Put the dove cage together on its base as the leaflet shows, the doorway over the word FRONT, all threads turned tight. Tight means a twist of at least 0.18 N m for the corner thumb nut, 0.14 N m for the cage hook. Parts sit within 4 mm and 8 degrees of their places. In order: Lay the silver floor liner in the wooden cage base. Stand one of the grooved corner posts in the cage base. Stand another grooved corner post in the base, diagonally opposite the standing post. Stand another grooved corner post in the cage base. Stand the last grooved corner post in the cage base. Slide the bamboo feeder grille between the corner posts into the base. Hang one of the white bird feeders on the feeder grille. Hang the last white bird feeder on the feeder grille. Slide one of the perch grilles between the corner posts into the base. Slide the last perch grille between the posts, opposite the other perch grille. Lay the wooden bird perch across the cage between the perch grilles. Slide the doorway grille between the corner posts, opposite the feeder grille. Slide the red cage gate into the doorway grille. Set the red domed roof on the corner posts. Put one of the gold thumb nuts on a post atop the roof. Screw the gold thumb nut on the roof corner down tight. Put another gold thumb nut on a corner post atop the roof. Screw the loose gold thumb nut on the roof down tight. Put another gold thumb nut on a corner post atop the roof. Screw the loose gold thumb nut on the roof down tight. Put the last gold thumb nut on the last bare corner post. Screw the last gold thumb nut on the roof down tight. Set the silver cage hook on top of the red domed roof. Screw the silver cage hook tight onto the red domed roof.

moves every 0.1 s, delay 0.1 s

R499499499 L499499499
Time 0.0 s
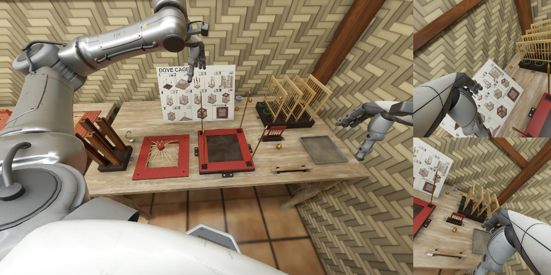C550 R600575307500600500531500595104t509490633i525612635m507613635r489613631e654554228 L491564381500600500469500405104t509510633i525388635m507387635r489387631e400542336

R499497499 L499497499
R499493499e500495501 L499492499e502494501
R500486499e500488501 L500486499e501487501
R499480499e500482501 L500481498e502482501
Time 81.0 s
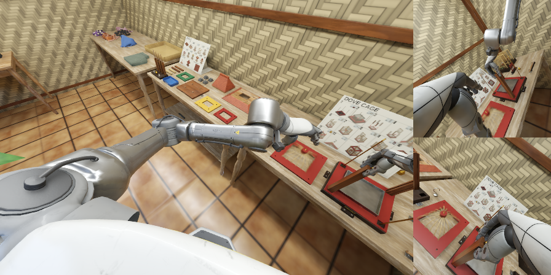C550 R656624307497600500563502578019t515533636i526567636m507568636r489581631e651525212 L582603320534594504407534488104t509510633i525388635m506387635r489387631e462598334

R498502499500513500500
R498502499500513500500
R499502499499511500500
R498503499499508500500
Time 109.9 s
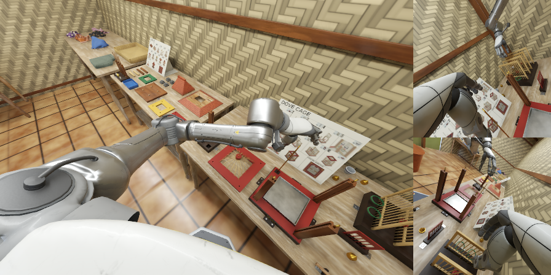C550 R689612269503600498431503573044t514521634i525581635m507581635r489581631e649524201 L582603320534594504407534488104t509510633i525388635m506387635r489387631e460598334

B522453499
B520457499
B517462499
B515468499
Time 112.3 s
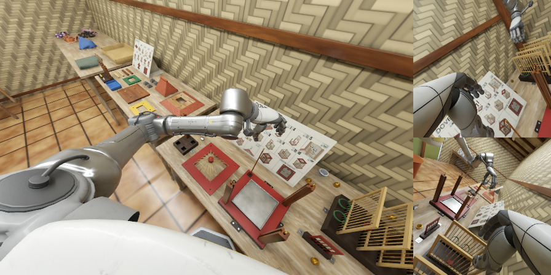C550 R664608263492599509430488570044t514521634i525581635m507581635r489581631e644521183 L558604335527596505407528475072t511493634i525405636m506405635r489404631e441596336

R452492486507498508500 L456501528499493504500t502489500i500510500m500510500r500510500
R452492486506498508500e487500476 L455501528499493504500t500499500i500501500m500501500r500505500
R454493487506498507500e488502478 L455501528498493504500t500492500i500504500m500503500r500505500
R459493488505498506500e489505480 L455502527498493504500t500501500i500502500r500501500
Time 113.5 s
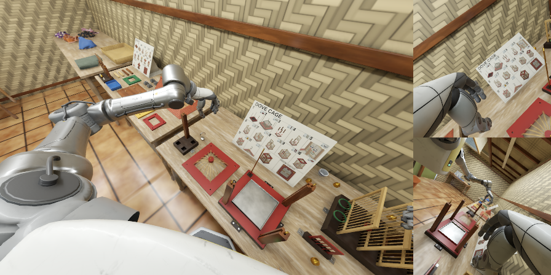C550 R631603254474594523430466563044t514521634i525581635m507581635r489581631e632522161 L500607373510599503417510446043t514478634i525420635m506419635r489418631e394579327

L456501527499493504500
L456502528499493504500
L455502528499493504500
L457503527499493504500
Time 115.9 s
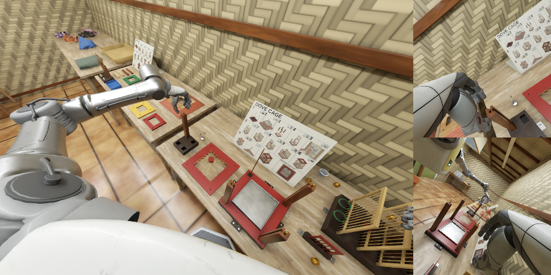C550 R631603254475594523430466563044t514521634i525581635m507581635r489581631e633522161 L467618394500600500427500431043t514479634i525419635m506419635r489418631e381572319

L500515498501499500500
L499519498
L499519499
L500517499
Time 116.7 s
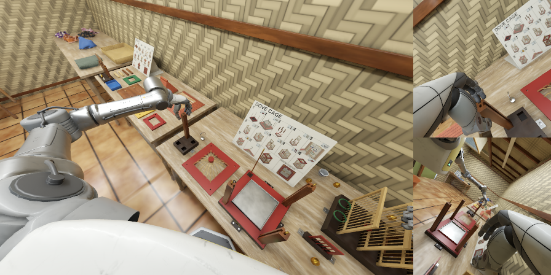C550 R631603254475594523430466563044t514521634i525581635m507581635r489581631e633522161 L468630393500600501428501431043t514479634i525419635m506419635r489418631e382578318

hold
Lt503484500i501506501m501506502
Lt502485501i502506501
Lt502485500i501506501m500507501
Li500507500m500509499
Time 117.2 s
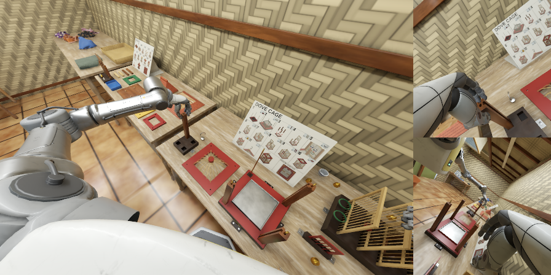C550 R631603254475594523430466563044t514521634i525581635m507581635r489581631e633522161 L468630393500600501428501431025t516466635i526424636m507424637r489418631e382578318

Li499508499m499510498
Lt501493498i499509499m499510498
Lt502487496i499508499m499510497
Lt503484496i499508499m500511497
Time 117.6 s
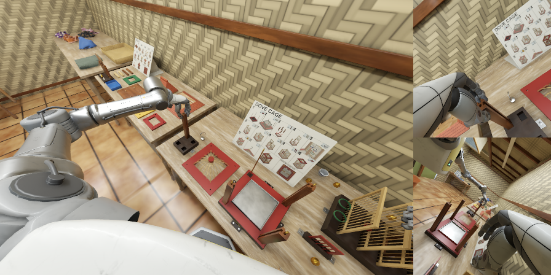C550 R631603254475594523430466563044t514521634i525581635m507581635r489581631e633522161 L468630393500600501428501431020t516466635i526430637m506430637r489418631e382578318

Lt504481495i498510498
Lt504478494
Lt505475493
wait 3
L499489499
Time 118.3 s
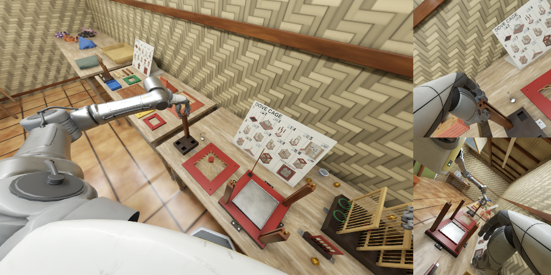C550 R631603254475594523430466563044t514521634i525581635m507581635r489581631e633522161 L468629393500600501428501431018t516464636i525430637m507430638r489418631e382578318

L500476499
L503464497500502500500
L508459493499504501500
L519460486499509501500
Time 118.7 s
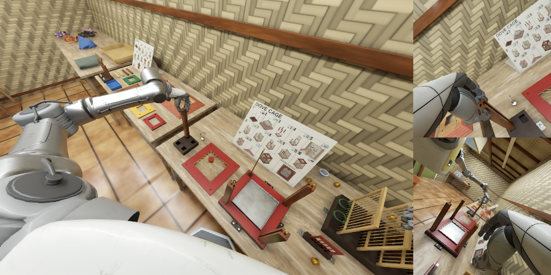C550 R631603254475594523430466563044t514521634i525581635m507581635r489581631e633522161 L469618392500600501427500432018t516464636i525429637m507430638r489418631e382573319

L528466479499514501500
L535470474499517500500
L537472473499518500500
L537472473499518501500
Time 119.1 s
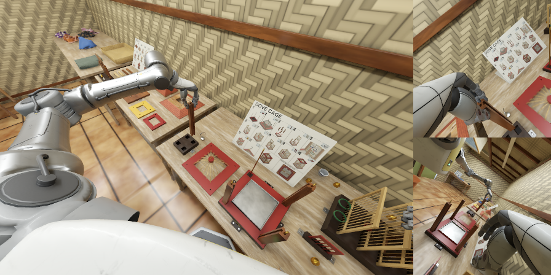C550 R631603254475594523430466563044t514521634i525581635m507581635r489581631e633522161 L482604383499600500414499449018t516464636i525429637m507430638r489418631e385567324

L537472472499518501500
L538472472498518500500
L538473472498518500500
L538472472499519500500
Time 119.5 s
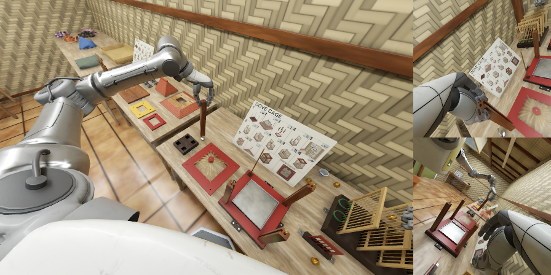C550 R631603254475594523430466563044t514521634i525581635m507581635r489581631e633522161 L498592372497600499403497474018t516464636i525429637m507430638r489418631e395563332

L537472472499519500500
L537472473499518501500
L537472473498518501500
L537472472498518500500
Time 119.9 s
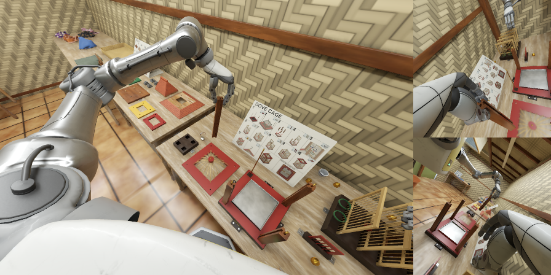C550 R631603254475594523430466563044t514521634i525581635m507581635r489581631e632522161 L515581360495600499400495502018t516464636i525429637m507430638r489418631e410558341

L536472472499518500500
L536472472499518500500
L536472473499518501500
L536473473499517501500
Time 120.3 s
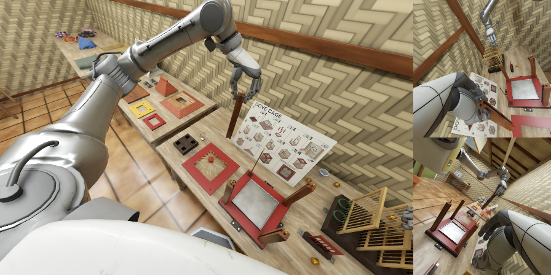C550 R631603254475594523430466563044t514521634i525581635m507581635r489581631e632522161 L531569348494600499405495529018t516464636i525429637m507430638r489418631e429552347

L537472472499517500500
L536472472499518500500
L536472472499518500500
L536473473499518500500
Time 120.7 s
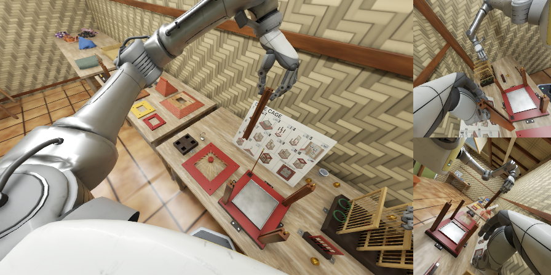C550 R631603254475594523430466563044t514521634i525581635m507581635r489581631e632522161 L547557337492600499416494554018t516464636i525429637m507430638r489418631e451544348

L534476474499517500500
L525492479500512500500
L515509486500508500500
L505518494e508507499
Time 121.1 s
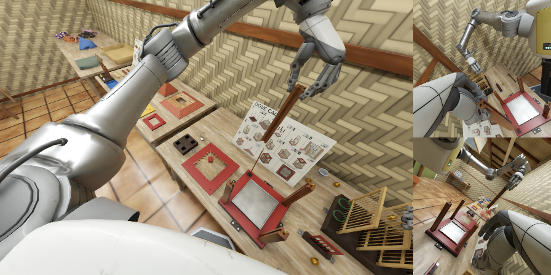C550 R631603254475594523430466563044t514521634i525581635m507581635r489581631e631522161 L561551327491600500430494571018t516464636i525429637m507430638r489418631e470537345

L499519499e501509501
L497511500500500499500
L498504499
hold
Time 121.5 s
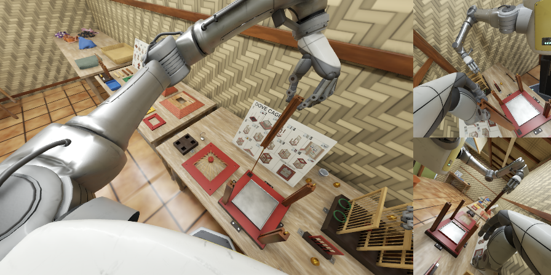C550 R631603254475594523430466563044t514521634i525581635m507581635r489581631e632522161 L562558326492600500432494573018t516464636i525429637m507430638r489418631e472541345

hold
hold
hold
hold
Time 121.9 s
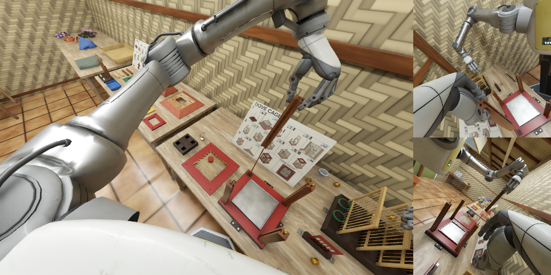C550 R631603254475594523430466563044t514521634i525581635m507581635r489581631e632522161 L562558326492600500432494573018t516464636i525429637m507430638r489418631e472541345

hold
hold
L498500500500501499500
L498501500499501499500
L497502500499501499500
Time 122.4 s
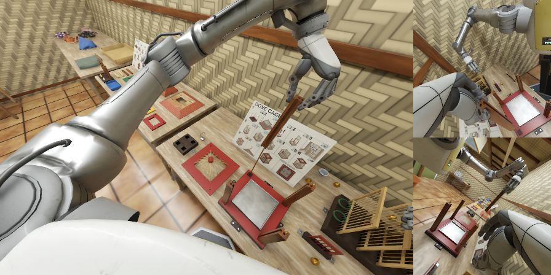C550 R631603254475594523430466563044t514521634i525581635m507581635r489581631e632522161 L562558326492600500432495573018t516464636i525429637m507430638r489418631e472541345

L497503500499501499500
L497502500499501499500
hold
hold
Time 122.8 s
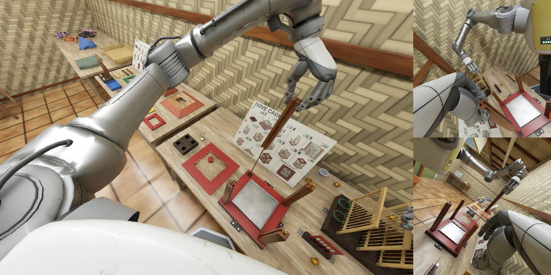C550 R631603254475594523430466563044t514521634i525581635m507581635r489581631e632522161 L562559327493600498433497574018t516464636i525429637m507430638r489418631e471543345

L499498499
hold
hold
L498499499
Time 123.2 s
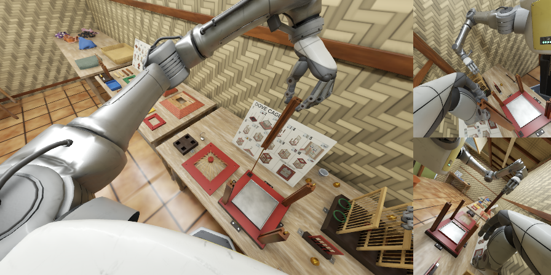C550 R631603254475594523430466563044t514521634i525581635m507581635r489581631e632522161 L562559327494600498433497574018t516464636i525429637m507430638r489418631e471543345

hold
hold
L498500499
L499502499
L499504499
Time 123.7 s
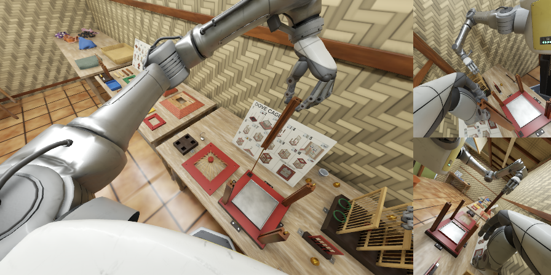C550 R631603254475594523430466563044t514521634i525581635m507581635r489581631e632522161 L562559327494600498433497574018t516464636i525429637m507430638r489418631e471543345

L499504499
L498504499
L498504499
L498504499
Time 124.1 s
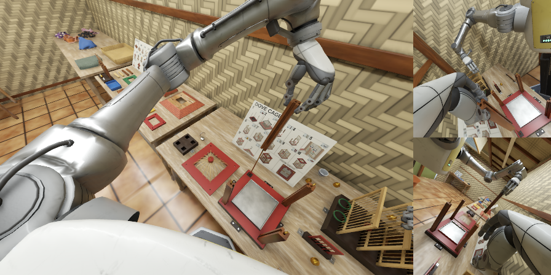C550 R631603254475594523430466563044t514521634i525581635m507581635r489581631e632522161 L562562327493600498433497574018t516464636i525429637m507430638r489418631e471545346

L498504499
L498504499
L498504499
L499504499
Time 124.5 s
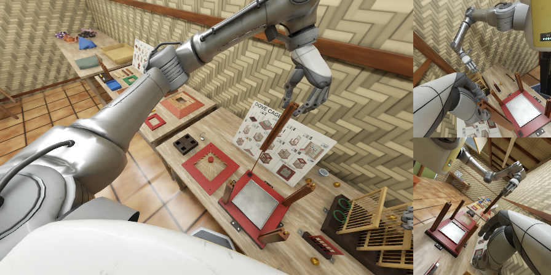C550 R631603254475594523430466563044t514521634i525581635m507581635r489581631e632522161 L562564327494600498433497574018t516464636i525429637m507430638r489418631e470546346

L499503499
L498503499
L498504499
L498503499
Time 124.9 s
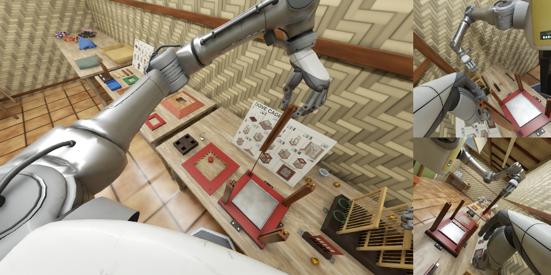C550 R631603254475594523430466563044t514521634i525581635m507581635r489581631e632522161 L562566327493600498433497574018t516464636i525429637m507430638r489418631e470548346

hold
hold
hold
L494503500500500498500
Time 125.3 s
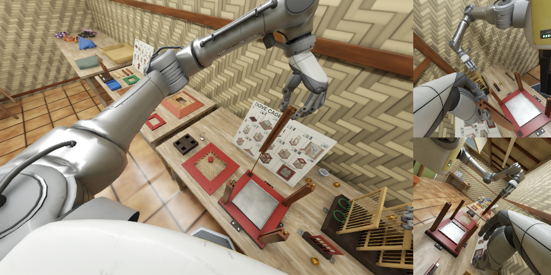C550 R631603254475594523430466563044t514521634i525581635m507581635r489581631e632522161 L562567327494600498433497574018t516464636i525429637m507430638r489418631e470549346

L490508500500500496500
L488509500500500495500
L489509499500500496500
L492513499500500497500
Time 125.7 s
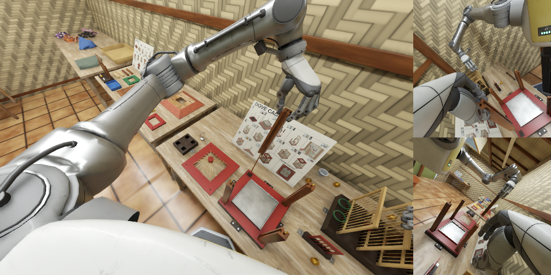C550 R631603254475594523430466563044t514521634i525581635m507581635r489581631e632522161 L559570327498600498433500574018t516464636i525429637m507430638r489418631e465553347

L495520499
L498530499
L499538500
L498542499
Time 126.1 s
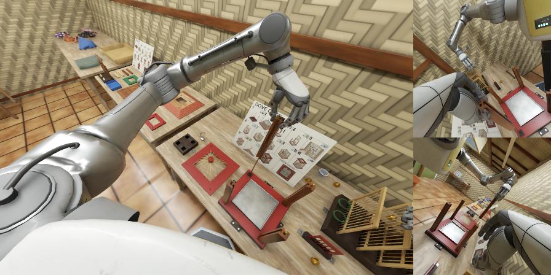C550 R631603254475594523430466563044t514521634i525581635m507581635r489581631e632522161 L558579327501600499433502574018t516464636i525429637m507430638r489418631e461560347

L498543499500500499500
L498543499e494523496
L498543499e495523495
L498543499500500500500
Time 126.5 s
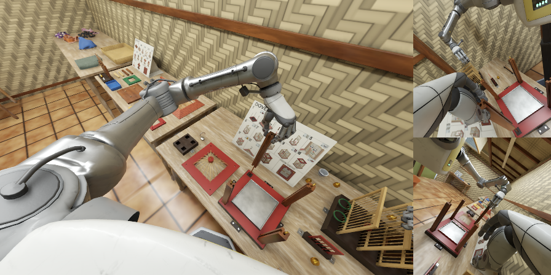C550 R631603254475594523430466563044t514521634i525581635m507581635r489581631e632522161 L558599327501600498433502574018t516464636i525429637m507430638r489418631e459571345

L499541499
L498534500
L498525499
L498516498
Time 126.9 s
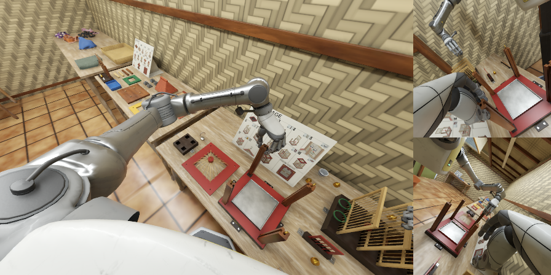C550 R631603254475594523430466563044t514521634i525581635m507581635r489581631e632522161 L557616327501600498433502574018t516464636i525429637m507430638r489418631e457582342

L499510499
L499509499
L499509499500501500500
L498505500500507500500
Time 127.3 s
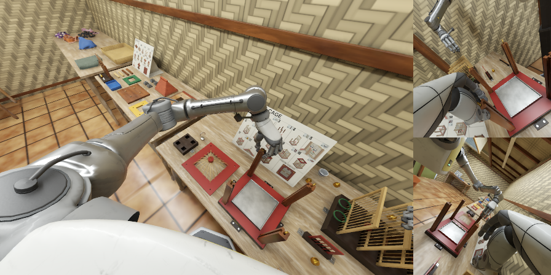C550 R631603254475594523430466563044t514521634i525581635m507581635r489581631e632522161 L558623327501600498433502574018t516464636i525429637m507430638r489418631e457585341

L498503500500512500500
L499501500501513499500
L499501499501511500500
L498500499500500501500
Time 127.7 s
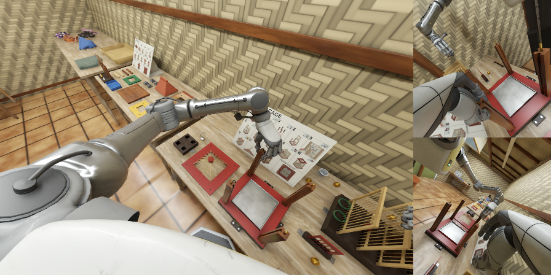C550 R631603254475594523430466563044t514521634i525581635m507581635r489581631e632522161 L558624327502600498444503583018t516464636i525429637m507430638r489418631e460584341

L498501499500488500500t501495498
L497501499500483500500t501495497
L497500499500482500500t501495497
L498500500500481500500t502491497
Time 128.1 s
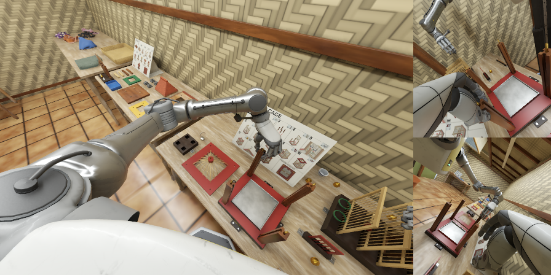C550 R631603254475594523430466563044t514521634i525581635m506581635r489581631e632522161 L558624327501600498435502576019t516467636i525431637m507431637r489418631e457586341

L497500501500483500500t503484496
L497500501500495500500t504476494i499507498
L497500501500507500500
R499499500 L498500501500512500500
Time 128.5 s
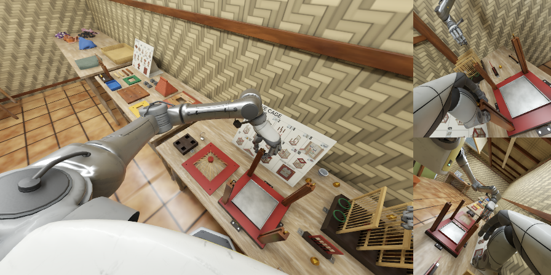C550 R631603254475594523430466563044t514521634i525581635m507581635r489581631e632522162 L558624327502600498422502562019t516467635i525432637m507431637r489418631e453588341

L499500500500513500500t502491498
L499500499500511500500t502487496
L498500499500507500500t503483495
L497499500500501500500t504481495
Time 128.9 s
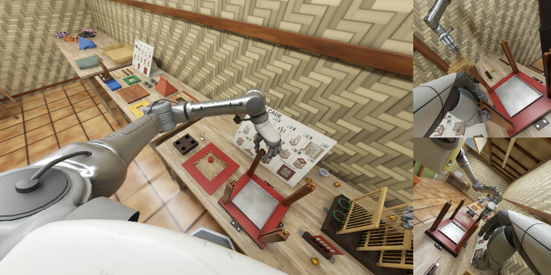C550 R631603254475594523430466563044t514521634i525581635m507581635r489581631e632522161 L558625327502600498434503575019t516466636i525431637m507431638r489418631e457586341

L498499500501496500500t504478494
Lt505476493
hold
hold
